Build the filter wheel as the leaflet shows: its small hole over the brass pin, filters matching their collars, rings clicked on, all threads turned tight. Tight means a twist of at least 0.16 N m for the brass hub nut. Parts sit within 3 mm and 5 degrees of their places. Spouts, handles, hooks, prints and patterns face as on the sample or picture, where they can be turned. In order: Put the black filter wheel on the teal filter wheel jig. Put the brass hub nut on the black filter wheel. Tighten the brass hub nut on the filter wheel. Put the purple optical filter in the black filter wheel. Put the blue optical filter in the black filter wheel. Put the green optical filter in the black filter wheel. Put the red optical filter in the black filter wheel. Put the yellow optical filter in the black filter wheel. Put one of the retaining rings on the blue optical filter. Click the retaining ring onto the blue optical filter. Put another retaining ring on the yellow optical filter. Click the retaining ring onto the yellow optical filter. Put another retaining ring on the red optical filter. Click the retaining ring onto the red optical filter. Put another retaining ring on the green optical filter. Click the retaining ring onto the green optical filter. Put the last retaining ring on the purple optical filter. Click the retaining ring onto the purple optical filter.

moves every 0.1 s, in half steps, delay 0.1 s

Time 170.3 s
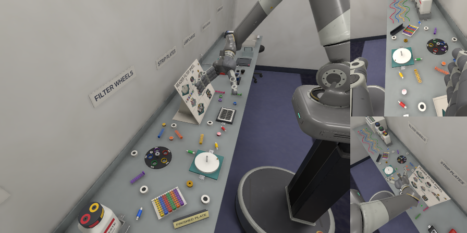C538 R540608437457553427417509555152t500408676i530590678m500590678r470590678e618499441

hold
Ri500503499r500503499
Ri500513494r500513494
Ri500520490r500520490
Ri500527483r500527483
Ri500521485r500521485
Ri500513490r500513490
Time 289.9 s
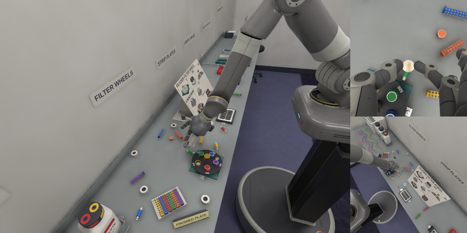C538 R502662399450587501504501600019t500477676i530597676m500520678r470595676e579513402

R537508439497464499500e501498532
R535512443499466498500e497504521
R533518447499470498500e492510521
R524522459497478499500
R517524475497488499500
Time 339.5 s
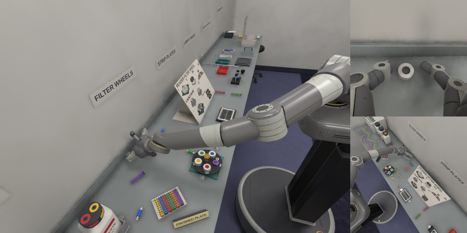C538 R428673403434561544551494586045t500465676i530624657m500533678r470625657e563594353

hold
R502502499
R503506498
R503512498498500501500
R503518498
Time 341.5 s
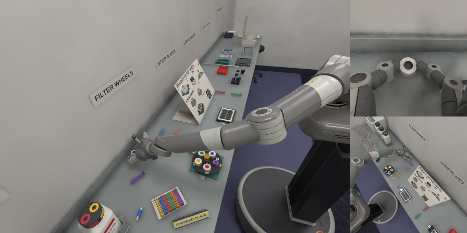C538 R429675403433561543551495586030t500471675i530615665m500525678r470616664e564594352

R555434487500496500500t500506498i500492505m500490497r500492505
R577442480t500505499i500492505m500491498r500492505
R588454478500498500500t500506499i500492505m500490497r500492505
R594462477500496500500t500507498i500492505m500488496r500492505
R598468479t500509498i500491504m500486496r500492505
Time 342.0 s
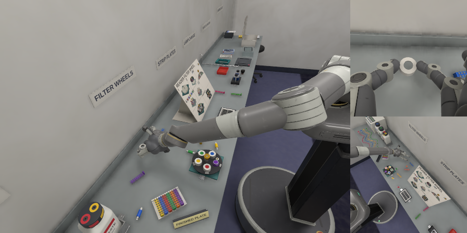C538 R450660397431560540547495588030t500471676i530602672m500525678r470604672e574565338

R599474478501498497500i500492504m500485495r500492504
R598480476501498497500t500509497
R599484478500498500500
R599486478500498500500r500498501
R601488477502498499500e564458470
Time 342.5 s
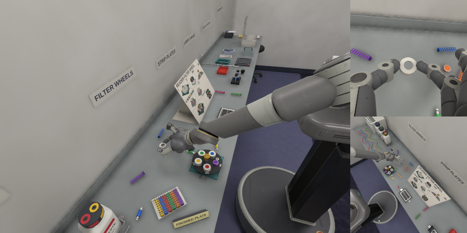C538 R478654390430561538544495590030t500472675i530595676m500525678r470596676e590544331

R601492477502498499500e567466467
R601496477500498500500e566470470
R599500478500498500500e566476473
R599504478500498500500e567484472
R600508475500498500500e568488474
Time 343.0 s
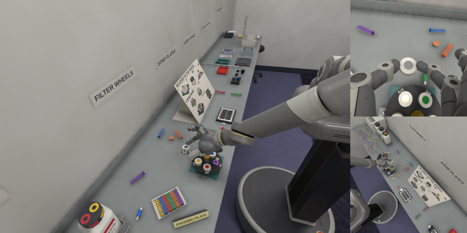C538 R506653383429561536541495591030t500472675i530594676m500525678r470595676e608536324

R598514476500498500500e569494471
R597522477502496499500e566506470
R590534479e556520469
R575544481500498500500e545532470
R549546488t500507498m500487496e523538473
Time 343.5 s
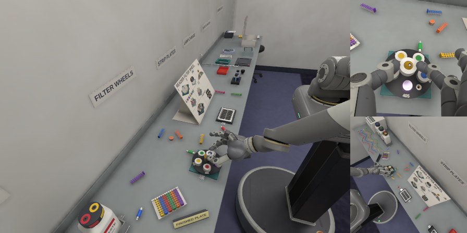C538 R531661377428560534539495592030t500472675i530594676m500525678r470595676e624539316

R526542496t500506498m500489496r500499500e504536481
R508526497t500505499m500490497e496520490
R502508499t500503499i500502499m500493498r500502499e499506498
Ri500504498r500505498e499498503
Rt500504499i500505497r500506497
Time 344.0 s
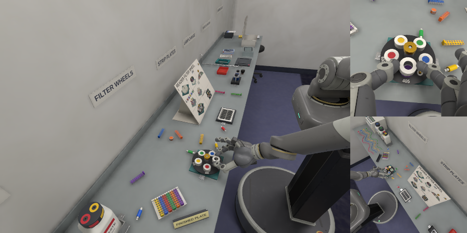C538 R535667376428560534538495592031t500471675i530596676m500525678r470596676e625544313

R498500501i500505498r500505498
R499506503499500498500i500504498r500504498
R501514502499498498500
R501516502
R500514500
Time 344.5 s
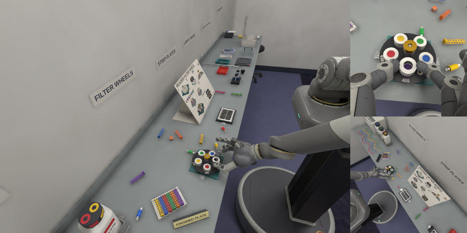C538 R535669376428561533538495592031t500471675i530601673m500525678r470602673e623545313

R500512500
R500510500
R500510500e505514492
R500508500e505514492
R500506500e500506496
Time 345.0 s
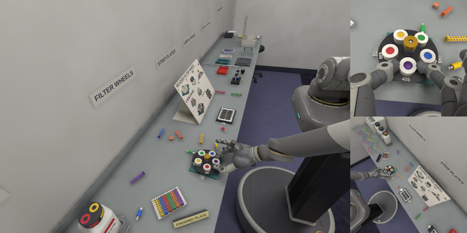C538 R535672376428561533538495592031t500471675i530602673m500525678r470602673e623548312

R500506500e497504499
Re500504500
hold
Rt500505499m500492498r500499500
Rt500506499i500497502m500490497r500497501
Rt500505499m500492498
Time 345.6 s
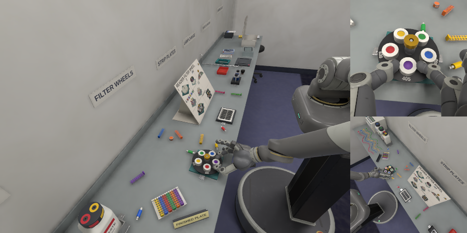C538 R535673376428561533538495593031t500471676i530601673m500525678r470600673e622549312

Rt500502499i500499500m500497499r500501500
R501500502t500499500i500502499m500501500
R501498502t500498500m500502500
R500494500t500496500m500503500
R500486500t500496500m500504500
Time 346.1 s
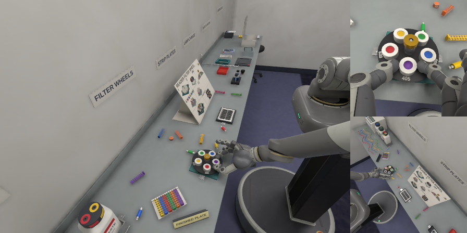C538 R535672376428561533538495593035t500469676i530602673m500527678r470601673e623548312

R500478500t500504500i500523484m500495500r500523484
R500480500t500512500m500488500
R499488503m500488500
R500492500t500512500m500494500
R500494500t500505500m500495500r500502498
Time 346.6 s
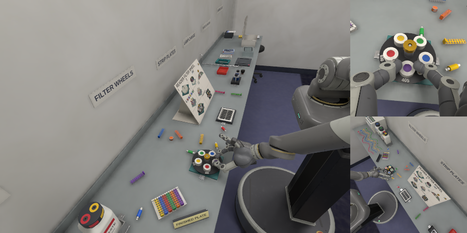C538 R535668376428561533538495593016t500478676i530624658m500517678r470624658e624544313

Rt500505500
Rt500505498m500491496r500499500
Rt500515494i500497503m500476489r500494505
Rt500502500i500500499m500496499r500501500
R500502500t500506498i500497502m500493497r500497503
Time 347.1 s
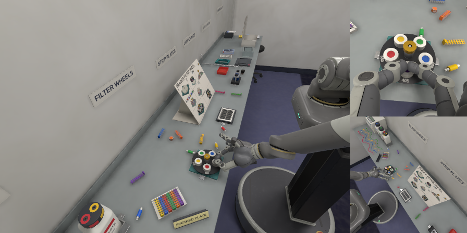C538 R535668376428561533538495593000t500486674i530622659m500506675r470621660e624544314

Rt500498502i500502498m500508504r500503497
R500502500m500508503
R500504500
R500504500
R500506500t500499500
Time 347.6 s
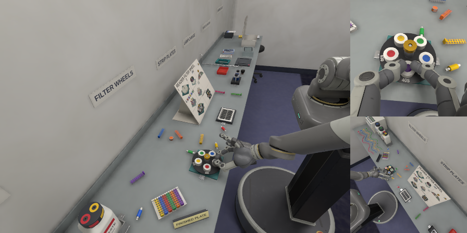C538 R535669376428561533538495593006t500484676i530625657m500514678r470624657e624545313

R501510502
R501514502
R501520502
R502528499501500497500
R502534499
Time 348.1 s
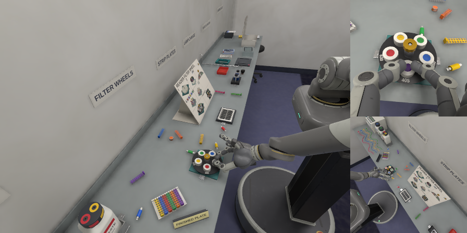C538 R535670376427560533538495592007t500483676i530625657m500513677r470624657e623547312

R502538499
R502540499m500501502
R496502500499500498500t500501501
Rm500501503
hold
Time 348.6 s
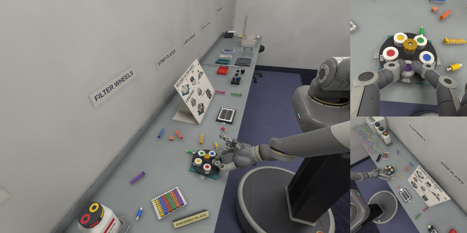C538 R534670376427559533538495592006t500484676i530625657m500513678r470624657e624548312

hold
Rt500501500
R500502500
hold
R500500500m500502501
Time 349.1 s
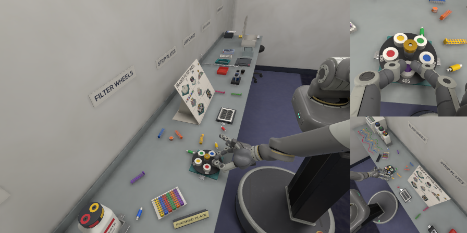C538 R534670376427560533538495592006t500484676i530625657m500513678r470624657e623547312

R500504500
R504510502t500500499
R506516501
R504522500
R504528500m500504501
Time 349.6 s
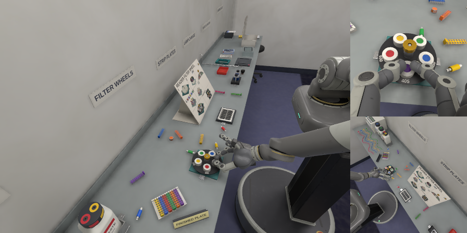C538 R534670377426558533538495592006t500483676i530625657m500512678r470624657e624549312

R503532498
R503532498t500502500m500505502
hold
hold
R504514500
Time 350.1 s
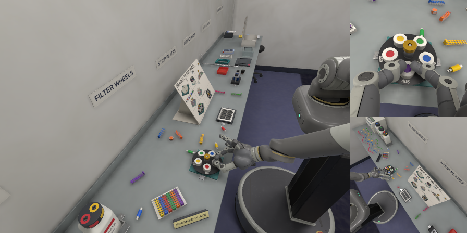C538 R534670377425557533538495592006t500484675i530625657m500513677r470624657e624550311

R504494500m500505503
R502470503496492490500m500504503
R500446504495484489500t500496500m500507501e459398559
R495438508491478486500t500486500m500511499e451384583
R492442510492474484500t500478500m500518498
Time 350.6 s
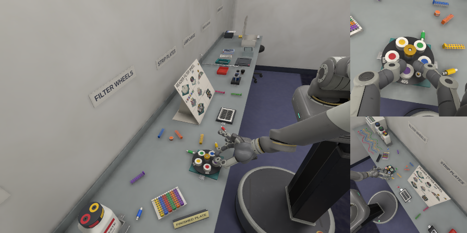C538 R534660377428565523527496596018t500480676i530625657m500521679r470624657e617530323

R489446512492472484500t500479500m500517499
R482448513492472484500
R477454517494472483500
R477460519495474484500
R478470518497480488500m500501500
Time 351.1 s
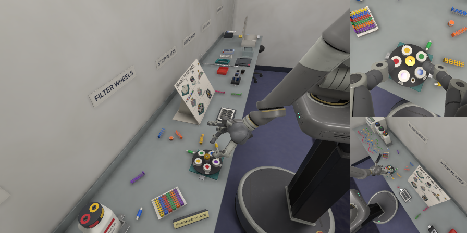C538 R530647380435576501501499600055t500460676i530624657m500538678r470624657e608504357

R481480514497488492500
R488490507500494496500
hold
hold
hold
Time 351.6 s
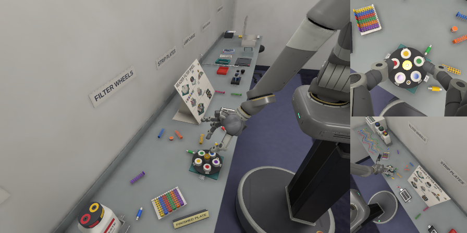C538 R527645382438579497495499600056t500459676i530624657m500538678r470624657e607500365

hold
hold
hold
hold
hold
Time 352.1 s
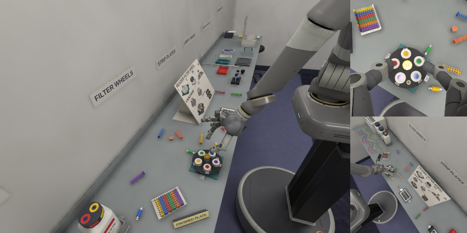C538 R527645382438579497495500600056t500459676i530624657m500538678r470624657e607501365

hold
hold
hold
hold
hold
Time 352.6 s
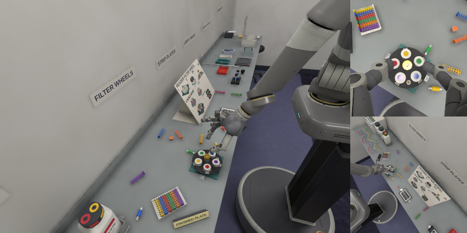C538 R527645382438579497495500600056t500459676i530624657m500538678r470624657e607501365

done
